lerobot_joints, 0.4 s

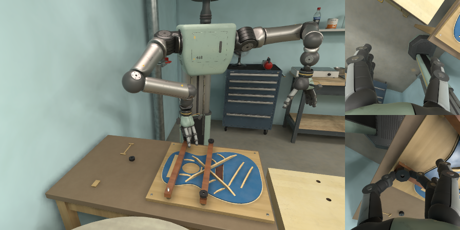R joints 66 36 -114 132 -73 -41 170, 239 -154 74, 0 0 -100, 97 25 0, 24, tips 0 -22 144, 23 78 145, 0 20 146, -23 77 145. L joints 134 81 -137 126 -84 3 -137, 371 415 275, -1 1 -100, 0 -100 -1, 126, tips 0 76 145, 23 -74 147, 0 -74 147, -23 -74 147. Torso joints 928. Base. Camera 1226 -391 670, -90 15 -41, 17 98 -3
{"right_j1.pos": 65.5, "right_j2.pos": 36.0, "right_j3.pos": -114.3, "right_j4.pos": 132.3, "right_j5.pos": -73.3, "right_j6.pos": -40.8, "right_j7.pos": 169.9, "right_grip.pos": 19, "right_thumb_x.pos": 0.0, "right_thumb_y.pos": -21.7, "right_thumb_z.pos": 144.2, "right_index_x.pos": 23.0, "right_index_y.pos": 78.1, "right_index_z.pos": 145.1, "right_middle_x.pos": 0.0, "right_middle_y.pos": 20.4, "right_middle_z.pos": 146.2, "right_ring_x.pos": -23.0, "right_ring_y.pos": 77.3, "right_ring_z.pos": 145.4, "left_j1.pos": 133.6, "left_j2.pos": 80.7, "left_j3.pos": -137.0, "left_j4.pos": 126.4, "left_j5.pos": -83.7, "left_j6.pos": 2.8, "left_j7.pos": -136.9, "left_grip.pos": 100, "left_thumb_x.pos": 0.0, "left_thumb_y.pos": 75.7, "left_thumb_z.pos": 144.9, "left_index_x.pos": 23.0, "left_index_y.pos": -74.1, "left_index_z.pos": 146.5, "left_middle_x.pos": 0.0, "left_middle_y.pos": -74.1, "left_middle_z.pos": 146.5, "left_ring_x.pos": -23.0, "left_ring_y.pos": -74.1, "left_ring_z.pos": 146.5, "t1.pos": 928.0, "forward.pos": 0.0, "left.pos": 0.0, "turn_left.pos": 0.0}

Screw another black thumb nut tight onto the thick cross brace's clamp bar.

{"right_j1.pos": 65.7, "right_j2.pos": 35.9, "right_j3.pos": -114.2, "right_j4.pos": 132.6, "right_j5.pos": -73.9, "right_j6.pos": -40.6, "right_j7.pos": 171.3, "right_grip.pos": 15, "right_thumb_x.pos": 0.0, "right_thumb_y.pos": -22.7, "right_thumb_z.pos": 144.2, "right_index_x.pos": 23.0, "right_index_y.pos": 78.0, "right_index_z.pos": 145.2, "right_middle_x.pos": 0.0, "right_middle_y.pos": 20.5, "right_middle_z.pos": 146.3, "right_ring_x.pos": -23.0, "right_ring_y.pos": 77.2, "right_ring_z.pos": 145.4, "left_j1.pos": 133.6, "left_j2.pos": 80.8, "left_j3.pos": -137.0, "left_j4.pos": 126.5, "left_j5.pos": -83.7, "left_j6.pos": 2.8, "left_j7.pos": -136.9, "left_grip.pos": 100, "left_thumb_x.pos": 0.0, "left_thumb_y.pos": 75.8, "left_thumb_z.pos": 144.9, "left_index_x.pos": 23.0, "left_index_y.pos": -74.1, "left_index_z.pos": 146.5, "left_middle_x.pos": 0.0, "left_middle_y.pos": -74.1, "left_middle_z.pos": 146.5, "left_ring_x.pos": -23.0, "left_ring_y.pos": -74.1, "left_ring_z.pos": 146.5, "t1.pos": 928.3, "forward.pos": 0.1, "left.pos": 0.1, "turn_left.pos": 0.0}
